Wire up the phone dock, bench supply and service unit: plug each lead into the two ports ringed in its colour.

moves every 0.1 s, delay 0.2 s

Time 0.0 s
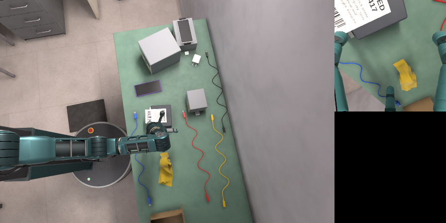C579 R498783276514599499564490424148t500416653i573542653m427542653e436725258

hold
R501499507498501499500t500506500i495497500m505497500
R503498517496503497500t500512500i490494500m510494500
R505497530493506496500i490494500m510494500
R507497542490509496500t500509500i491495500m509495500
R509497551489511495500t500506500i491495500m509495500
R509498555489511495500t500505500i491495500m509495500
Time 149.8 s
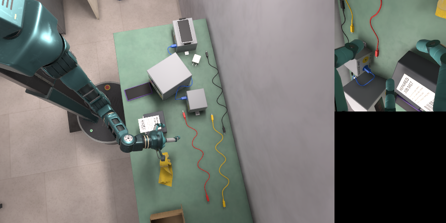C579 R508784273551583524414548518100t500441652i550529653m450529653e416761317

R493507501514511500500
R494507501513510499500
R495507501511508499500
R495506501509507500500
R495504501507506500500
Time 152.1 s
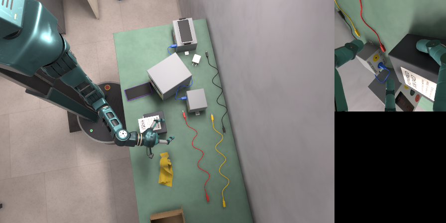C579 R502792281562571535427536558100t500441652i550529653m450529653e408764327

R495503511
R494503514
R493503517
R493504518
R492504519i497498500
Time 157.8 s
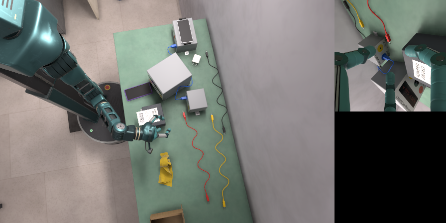C579 R502781286562571534427537557055t500464653i531518653m468518653e406764330

R489492514499490498500t500512496i484491494m515491494
R486498522498486497500t500502500i498499500m502499500
R484500527496484497500t500507497i491495496m509495496
R483501529496483497500t500518491i479488487m522488487
R483502530497482496500t500503499i496498499m504498499
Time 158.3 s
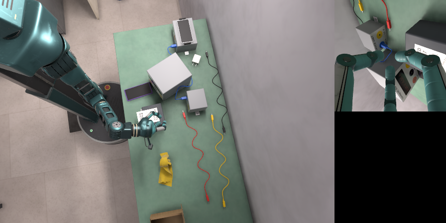C579 R498775294558570541420542542025t500478651i517510651m482510651e406764330

R483502529497481496500t500510496i487493493m513492493
R483502529497482496500t500487507i514508508m486508508
R483502529497482495500m488507506
R483501529497482495500t500489505
R483501529497482495500
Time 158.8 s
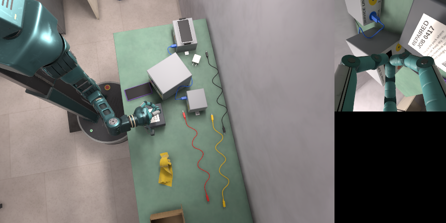C579 R491775311547571553414550511010t500484650i510506648m489506648e403764334

R483502528498482495500
R482502528498482494500
R482502528498482494500
R483502528498482494500
R484502527499482494500
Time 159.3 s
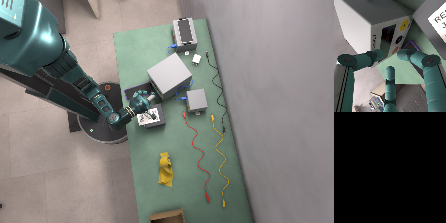C579 R483775327535570562421558479029t500477653i520512653m480512652e400764338

R484503528499482494500
R484504528499482494500
R484504528499482494500
R484505528499483494500
R485506528499483494500
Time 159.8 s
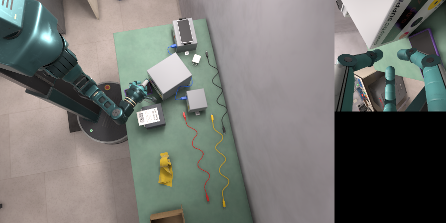C579 R476775343520569569439564453030t500477653i520512653m480512652e398764340

R485507529500482494500
R486508528500483495500
R487508525499486496500
R489508520499489497500
R492507514500492498500
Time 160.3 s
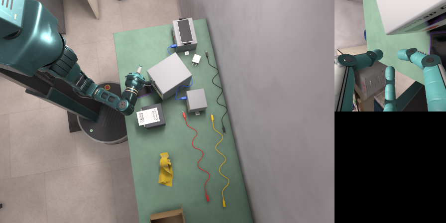C579 R469778359505569572464568437030t500477653i520512653m480512652e395764339

R495504507500496499500
hold
hold
hold
hold
R498503500
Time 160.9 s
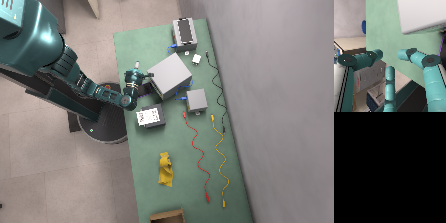C579 R467780364500570571472568433030t500477653i520512653m480512652e394764339

hold
R498503500
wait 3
B500500498
B500500493
B500500485
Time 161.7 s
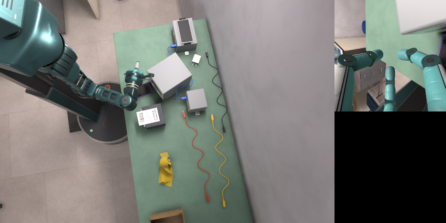C579 R467780364500570571472569433030t500477653i520512653m480512652e394764339

B500500476
B500500469
B500500462
B500500455
R498502500 B500500449
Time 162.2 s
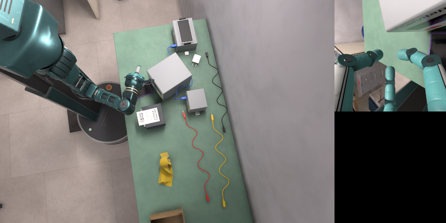C579 R469780357505570571467569435030t500477653i520512653m480512652e394764338

B500500443
B500500438
B500499432
R497502499 B500499428
B500499425
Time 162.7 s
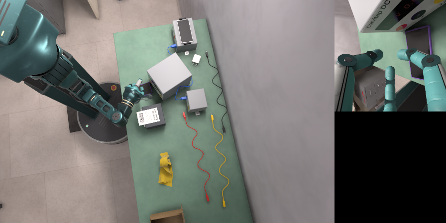C579 R470780339520570569454568444030t500477653i520512653m480512652e394764336

B500499422
B500499418
B500499417
B500499416
B498500409
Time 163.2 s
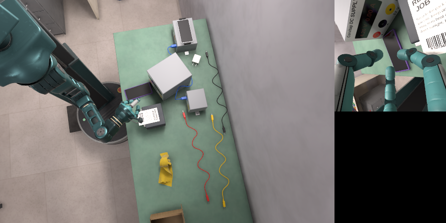C579 R466780314539570560440568459030t500477653i520512653m480512652e392764333

B497501408
B498502411
B500501416
B501501420
B501501423
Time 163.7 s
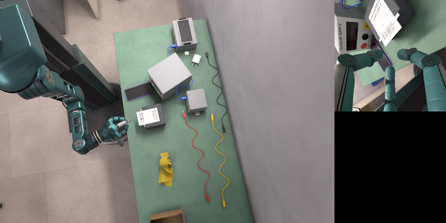C579 R452780290556570545430569480030t500477653i520512653m480512652e388764331

B501501427
R494502497 B501501431
B500501436
B500501441
B500501447
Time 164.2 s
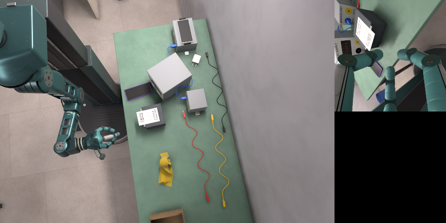C579 R438780275565571527427568499030t500477653i520512653m480512652e385764328

B501501454
B501501461
B501501468
R487502491 B500501474
B500501482
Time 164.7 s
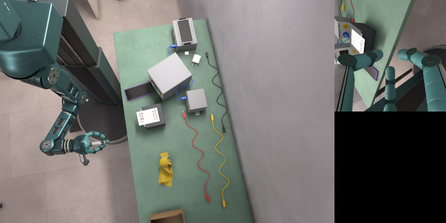C579 R425780267569570515428568511030t500477653i520512653m480512652e381764322

B500501490
R519501502
B503501507
R523505498 B508501515
B515501525
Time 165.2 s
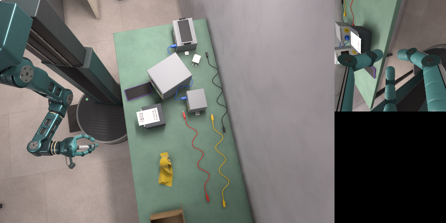C579 R415779264572569512430570516030t500477653i520512653m480512652e380764321

B522501533
B526501535
B527501537
B530501543
B533501550
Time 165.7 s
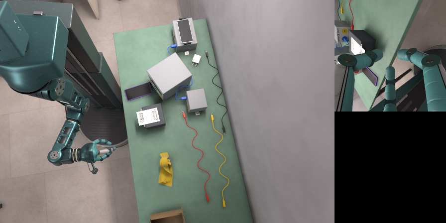C579 R436781259566572521426567506030t500477653i520512653m480512652e382764314

R465503486503503500500 B538502558
R471505483503505503500 B541503565
R484506486502506504500 B545503571
R498506495 B546503573
R511502509 B549504577
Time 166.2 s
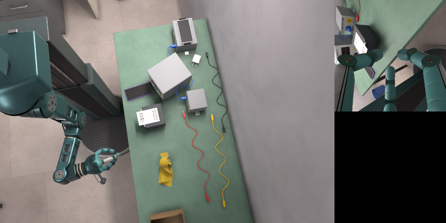C579 R441780248563569536429570491030t500477653i520512653m480512652e387764293

R517499525498497502500 B551504581
R518499531497497501500 B552504581
R515501526497498500500 B552505581
R509502514 B552505582
B551505580
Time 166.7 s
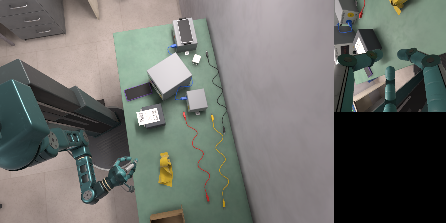C579 R468780243549570553433569471030t500477653i520512653m480512652e398764277

B551505577
B551504575
B550504571
B547504568
R499500511 B543503565
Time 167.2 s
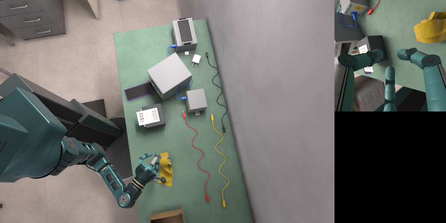C579 R494780247530569565447569451030t500477653i520512653m480512652e422764251

B539503559
B536502553
B532502546
B529502540
B525501535
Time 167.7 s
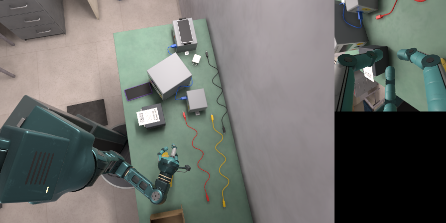C579 R513780257513570570460569439030t500477653i520512653m480512652e444764241

B520501526
R497499502 B515501520
B510501514
B506500507
hold
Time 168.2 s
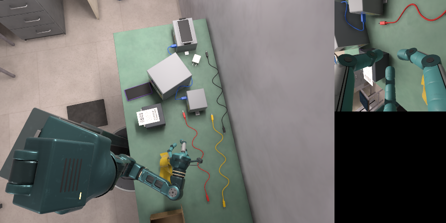C579 R523781262504570571468568435030t500477653i520512653m480512652e456764238

hold
R499499501
hold
R500500499
hold
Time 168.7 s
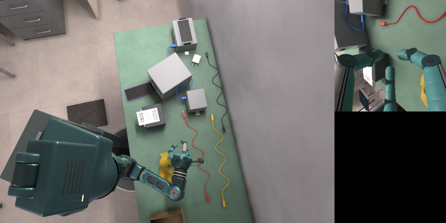C579 R524780262504570571468569435030t500477653i520512653m480512652e458764237

hold
hold
hold
hold
R503503507500497499500
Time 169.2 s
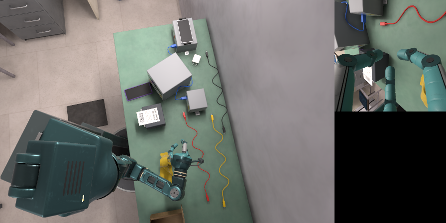C579 R524780262504570571468569435030t500477653i520512653m480512652e458764238

R506506516500493497500
R509509525500490495500
R511511532500488494500
R513513537500485493500
R514516540500484493500
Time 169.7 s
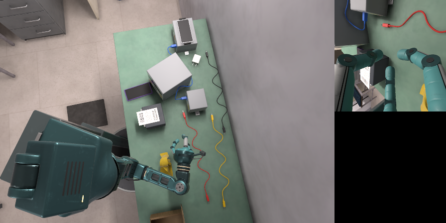C579 R527783270500570571479570431030t500477653i520512653m480512652e461764237

R515520541501484494500
R515523541501485495500
R514524538501487496500
R511522534501489496500
R508517526500492496500
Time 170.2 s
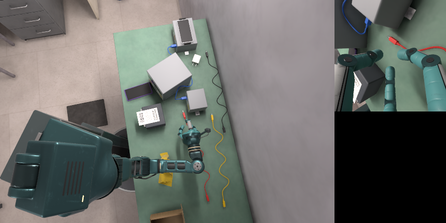C579 R535794291486570570507571430030t500477653i520512653m480512652e476762237

R505512518500495497500
R503506509
hold
hold
hold
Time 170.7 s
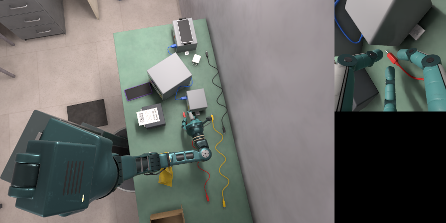C579 R538801301482571568518571431030t500477653i520512653m480512652e487759241

hold
hold
R501500500
R502499500
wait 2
R499499499
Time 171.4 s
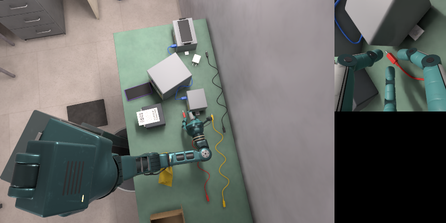C579 R538800301482571568518571431030t500477653i520512653m480512652e488759241

R495496496500499500500
R491495492
R489499491
R489503493500501500500
R493504496
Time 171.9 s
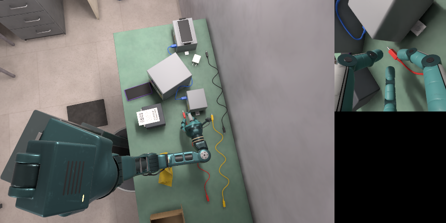C579 R536799299482571568518571432030t500477653i520512653m480512652e486760241

hold
hold
hold
R498503507
R496507514
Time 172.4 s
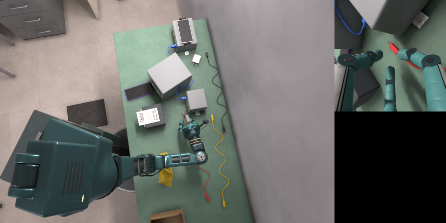C579 R534800298482571568517571431030t500477653i520512653m480512652e482761240

R495509518
R496509517
R498509511
R499510505
R500510502
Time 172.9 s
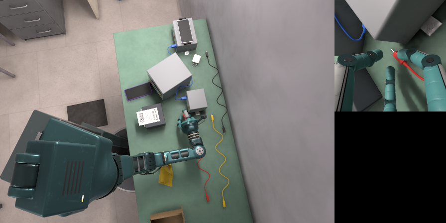C579 R532804305482571568518571431030t500477653i520512653m480512652e482761242

R500509500
R500509500
R500508500
R499506500
R499506500
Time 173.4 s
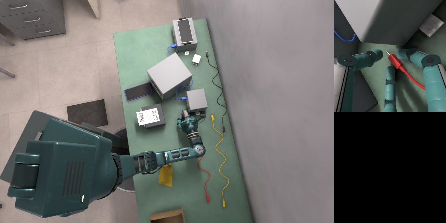C579 R532809306482570569518571432028t500477653i519511652m481511652e483760242

hold
hold
Rt500505500i497498501m503498501
R499506500m507496501
Rt500505500m504498501
R499505500500500500500t500505500i497498501m502499501
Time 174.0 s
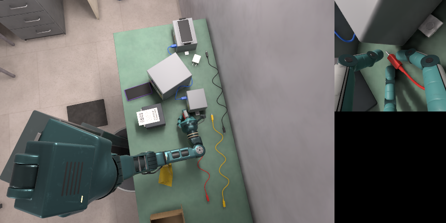C579 R532809306483570569518571432023t500479653i517510652m483510651e484760242

Ri499500501
Rt500510495i489494494m512493494
Rt500522486i474485480m527484480
Rt500530477i463479464m538478463
R499503501t500522483i464479466m536479465
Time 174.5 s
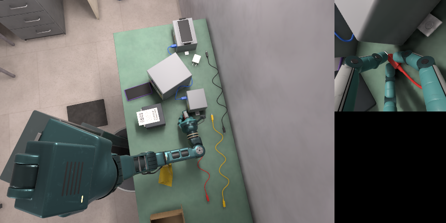C579 R532809305483570569518571432009t500489650i512507651m488507651e484760242

Rt500515489i462478462m538478461
Rt500514490i460477458m540477457
Rt500515489i459477455m541477454
Ri459477455
Rm541477453
R499504500
hold
Rt500514490i459477454m541477453
hold
Ri459478454m542477453
Rt500513491i459478454m542478453
Ri458478454m542478453
R499500501i458478454m542478453
R499494501i458478454m542478453
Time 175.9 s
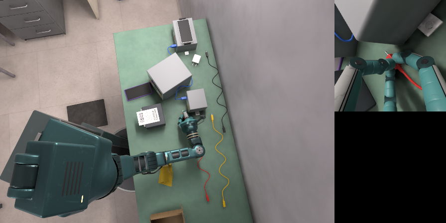C579 R532810306483570569518571432001t500501642i511506650m490506650e484760242

R500488500t500512492i458478455m542478454
R500483500t500511492i459479456m541479455
R500483500t500510493i459479457m541479456
R500485500t500509494i460480458m541480457
R500490500i460480458m540480457
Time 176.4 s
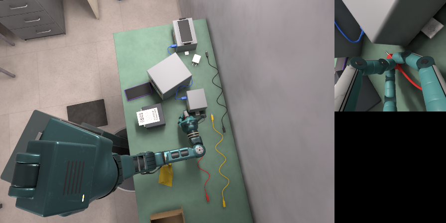C579 R532804306483571569518571432001t500501642i511506650m490506650e482761242

R500495500t500509495i460480459m540480458
Rt500508495i460481459m540480458
Ri460481459m540481458
Rt500507496i461481461m539482461
R499498499500502500500t500505497i461482462m539482462
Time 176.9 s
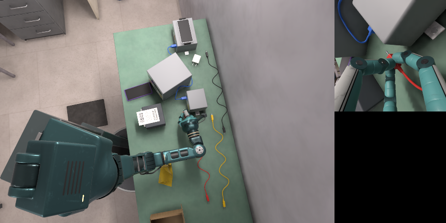C579 R532801306483571569518571432001t500501643i511506650m490506650e481761242

R495495497500505500500i461482462m539482461
R488488498500508501500t500504498i462482463m539482462
R479480502500510501500i462482463m539482462
R472474507501511500500t500503499i462483463m539482462
R469471511501512499500i461483463m539482462
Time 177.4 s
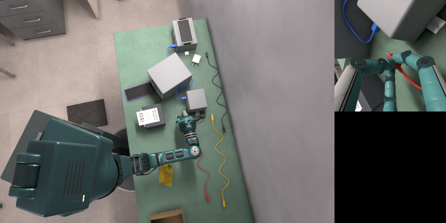C579 R529797305488571570511571430001t500501643i511506650m490506650e475763241

R470471512501512500500i462483463m539483462
R473473511501511500500i462483463m538483463
R479478508501509500500t500502500i462483464m538483464
R484484506501506500500t500501500i462483463m538483463
R490490504501503500500t500501500i462483463m538484464
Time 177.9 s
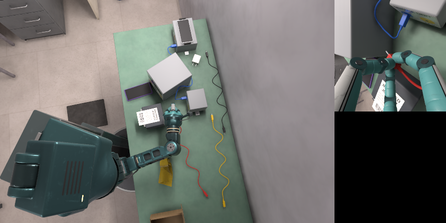C579 R514782311503570571497571430001t500501643i511506650m490506650e452764235

Rt500501500i463484466m537484465
Ri464485467m537484466
Rt500501501i463484466m537484465
Ri462484465m538484464
Rt500500501i462484465m538484465 B497500500
